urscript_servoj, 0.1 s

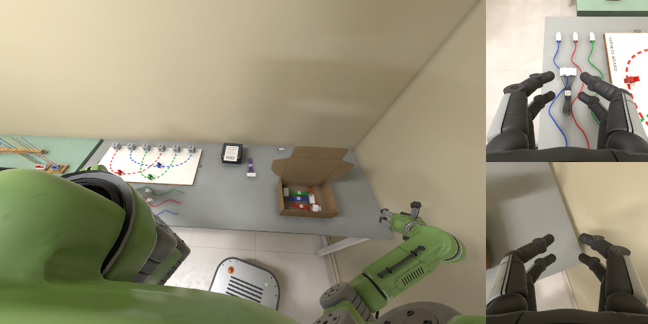R joints 43 -11 34 87 42 -86 71, 508 -499 151, 63 -20 -75, -5 -97 22, 37, tips 18 -27 146, 18 27 147, -18 27 147, -18 -27 146. L joints 72 8 28 67 2 -81 146, 187 786 127, -14 63 -77, 97 23 0, 38, tips 18 27 147, 18 -27 147, -18 -27 146, -18 27 147. Torso joints 785. Base. Head 19 53. Camera 102 24 823, 57 19 -80, 32 -95 0
servoj([0.7510, -0.1870, 0.5958, 1.5204, 0.7378, -1.5013, 1.2340]) # right
rq_move(179) # right
set_thumb([0.018, -0.027, 0.146]) # right
set_index([0.018, 0.027, 0.147]) # right
set_middle([-0.018, 0.027, 0.147]) # right
set_ring([-0.018, -0.027, 0.146]) # right
servoj([1.2525, 0.1312, 0.4865, 1.1742, 0.0388, -1.4134, 2.5530]) # left
rq_move(177) # left
set_thumb([0.018, 0.027, 0.147]) # left
set_index([0.018, -0.027, 0.147]) # left
set_middle([-0.018, -0.027, 0.146]) # left
set_ring([-0.018, 0.027, 0.147]) # left
set_torso([0.785])
set_base([0.000, 0.000, 0.0000])
set_head([0.3239, 0.9290])

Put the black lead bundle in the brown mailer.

rq_move(180) # right
set_index([0.018, 0.027, 0.146]) # right
set_middle([-0.018, 0.027, 0.146]) # right
servoj([1.2528, 0.1618, 0.4361, 1.1198, -0.0055, -1.3291, 2.5560]) # left
set_base([0.000, 0.000, -0.0003])
